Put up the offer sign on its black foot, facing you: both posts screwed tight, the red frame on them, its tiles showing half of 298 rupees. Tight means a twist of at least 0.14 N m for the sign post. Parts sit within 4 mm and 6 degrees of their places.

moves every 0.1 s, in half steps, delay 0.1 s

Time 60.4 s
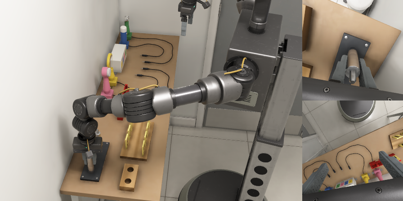C540 R544708626500600500469500405110e582624677 L442791492500600500402500519024e494694472

L498500499500622500500e499500502
L498500499500622500500e499502497
L498498499500624500500e500500500
L498498499500622500500e500498500
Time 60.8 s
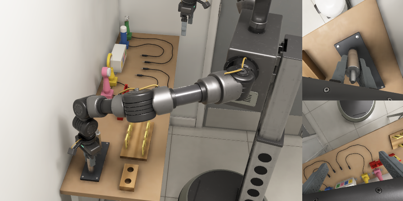C540 R544708626500600500469500405110e582624678 L442791492500600500448500585024e494694472

L498498499500622500500e500500500
L498498499500622500500e499502497
L498498499500624500500
L498498499500624500500e499500502
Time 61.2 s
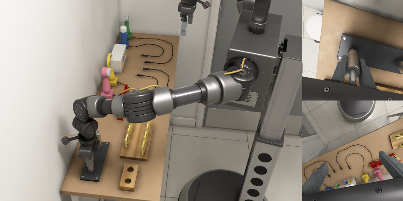C540 R544708626500600500469500405110e582624678 L442791492500600500528500596024e494694472

L498498499500624500500
L498498499500622500500e499502497
L498498499500622500500
L498498499500622500500e499500502
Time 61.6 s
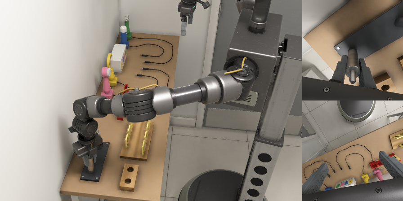C540 R544708626500600500469500405110e582624678 L442791492500600500590500543024e494694472

L499498502500622500500
L499498502500614500510
L499498502500576500500
L500498500500522500500
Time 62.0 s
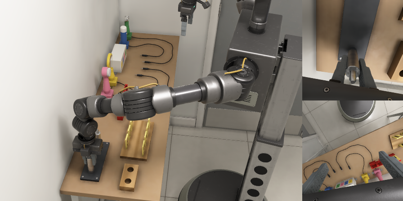C540 R544708626500600500469500405110e582624678 L442791492500600500596500473030e494692473

L500498500500458500500
L500500500500410500500
L501502498500384500500
L501500498500378500500
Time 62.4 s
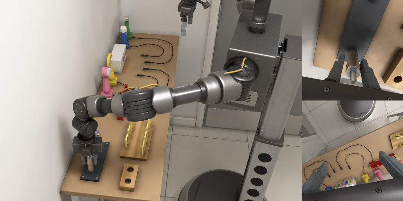C540 R544708626500600500469500405110e582624678 L442791492500600500598500520034e494695472

L501500498500378500500
L500498500500378500500
L500500500500376500500
L500500500500376500500
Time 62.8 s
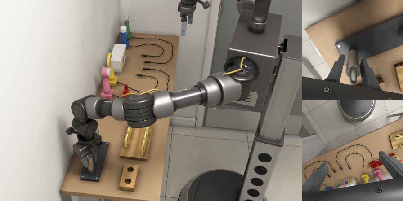C540 R544708626500600500469500405110e582624678 L442791492500600500551500586034e495699470

L502500501500378500500e499510497
L502500501500378500500e498502499
L499498502500376500500e497494503
L499500502500378500500
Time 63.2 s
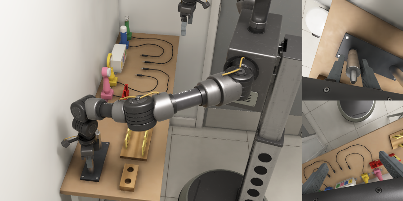C540 R544708626500600500469500405110e582624678 L442791492500600500470500596034e495700470

L499500502500376500500e499502502
L500500500500378500500
L501498498498378499500e501496504
L503500499500378500500e497496501
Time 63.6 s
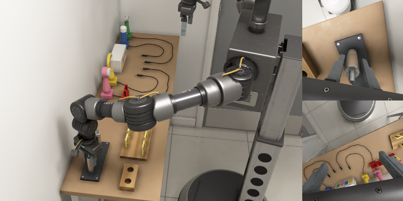C540 R544708626500600500469500405110e582624678 L442791492500600500409500542034e495701470

Re500500500 L502500501500378500500e499494504
L500500500500376500500e499498502
L500500500500378500500
L500498500500378500500e500502500
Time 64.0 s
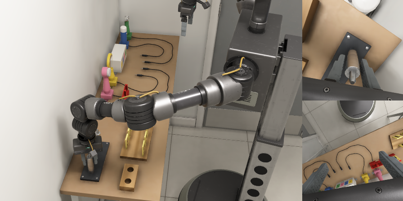C540 R544708626500600500469500405110e582624678 L442791492500600500408500461034e495701471

L502500501500378500500e500500500
L500500500500376500500e499496502
L500500500500378500500
L500500500500386500500e502496501
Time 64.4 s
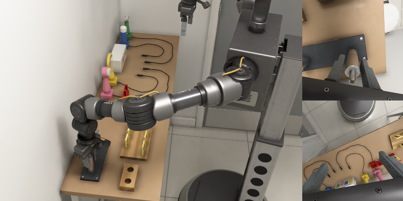C540 R544708626500600500469500405110e582624678 L442791492500600500468500405034e495701471

L502500501500424500500
hold
L500498500
hold
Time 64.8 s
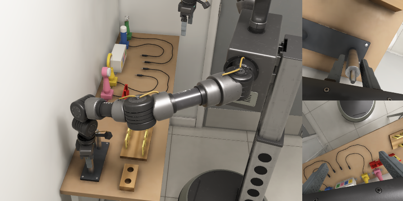C540 R544708626500600500469500405110e582624678 L442791492500600500501500400034e495700471

hold
hold
L500500500500546500466
L500500500500592500500
L500500500500620500500e494478505
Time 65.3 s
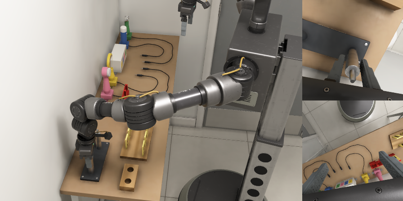C540 R544708626500600500469500405110e582624678 L442791492500600500482500402028e495699471

L503500499500622500500
L501500498500624500500
L501500498500622500500
L501500498500622500500
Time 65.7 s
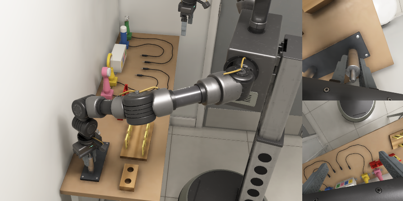C540 R544708627500600500469500405110e582624678 L442791492500600500415500447024e494695472

L501500498500622500500e501496504
L499498497500622500500
L499498497500622500500e501502498
L499498497500622500500
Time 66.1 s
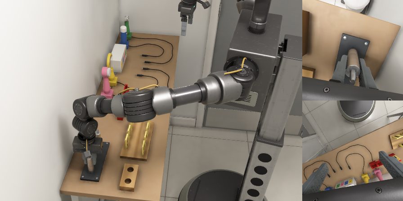C540 R544708627500600500469500405110e582624678 L442791492500600500404500527024e494694472

L499498497500622500500e500498500
L499498497500622500500e501504498
L498498499500622500500
L496498499500624500500e499502502
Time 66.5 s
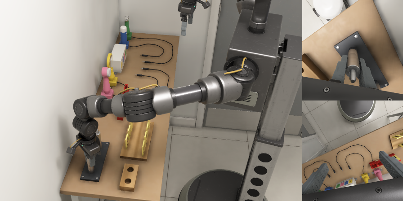C540 R544708626500600500469500405110e581624678 L443791492500600500455500589024e494694472

L496498499500624500500
L496498499500622500500e498500499
L498498499500622500500e500500500
L498498499500622500500e501504503
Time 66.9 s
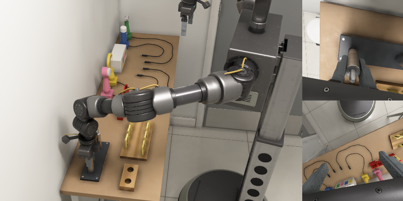C540 R544708626500600500469500405110e582624678 L443791492500600500537500593024e494694472

L497498501500622500500
L497498501500622500500e497500501
L497498501500622500500
L497498501500622500500e498500499
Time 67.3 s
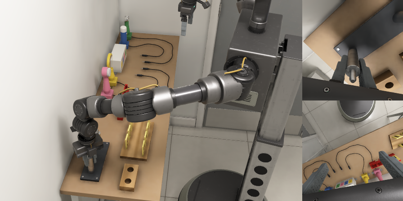C540 R544708626500600500469500405110e582624678 L442791492500600500594500535024e494694472

L499498502500614500510
L499498502500574500500
L499498502500522500500
L499500502500458500500
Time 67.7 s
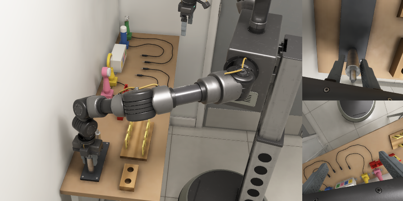C540 R544708626500600500469500405110e582624678 L442791492500600500596500473034e494693473

L500500500500408500500
L501500498500382500500
L501500498500378500500
L500500500500378500500
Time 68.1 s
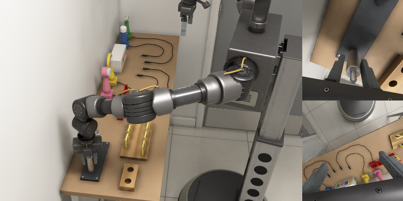C540 R544708626500600500469500405110e582624678 L442791492500600500595500532034e494697471

L500500500500378500500
L500500500500378500500
L502500501500378500500e501512496
L502500501500378500500
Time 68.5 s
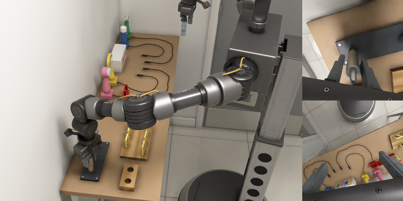C540 R544708626500600500469500405110e582624678 L442791492500600500540500592034e495701470

L500498500500378500500e497494501
L500500500498378499500
L500498500498376499500e500492506
L501500503500378500500
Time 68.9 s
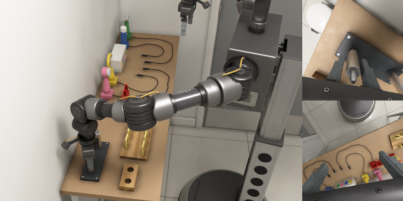C540 R544708626500600500469500405110e582624678 L442791492500600500459500591034e495701471

L500498500500378500500e499496502
L501500498500378500500
L500500500500378500500e499496502
L502500501500378500500e500496500
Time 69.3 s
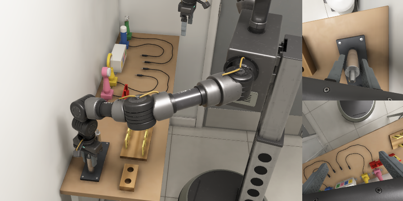C540 R544708626500600500469500405110e582624678 L442791492500600500405500530034e495701471

L500500500500378500500
L500498500500378500500e500498500
L500500500500376500500
L502500501500378500500e498498499
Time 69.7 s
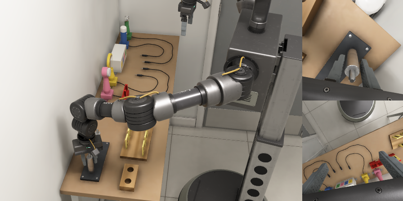C540 R544708626500600500469500405110e582624678 L442791492500600500413500450034e495701471

L502500501500376500500e498500499
L500500500500378500500e500500500
L499500502500376500500e502502501
L500498500500378500500e498500499
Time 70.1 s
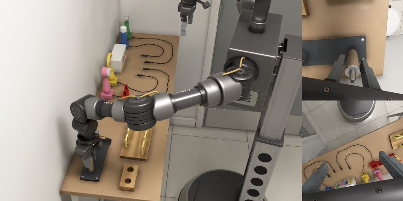C540 R544708626500600500469500405110e582624678 L442791492500600500479500402034e495701471

L500500500500386500466
L500500500500426500500
L503500499500478500500
L500498500500542500500
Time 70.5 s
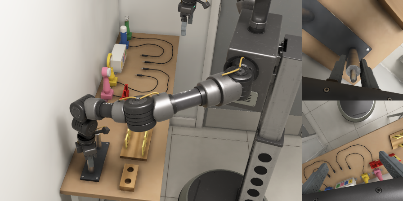C540 R544708626500600500469500405110e582624678 L442791492500600500541500409025e495702470

L500498500500590500500
L502498501500618500500e497478503
L500498500500624500500
L500498500500622500500
